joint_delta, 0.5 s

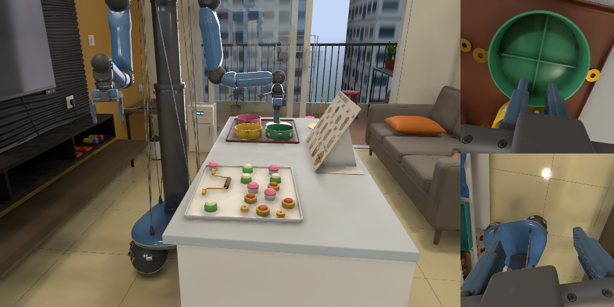R joints 9 4 111 0 -112 -9, 452 -271 1026, 5 0 -100, 0 -100 0, 94. L joints 69 -1 96 0 -95 3, 205 541 913, 0 -1 -100, 95 -31 0, 25. Torso joints 845. Base. Camera 1898 -52 1361, -92 19 -34, 20 98 -1

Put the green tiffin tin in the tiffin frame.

L499503448499550500500 B500500500
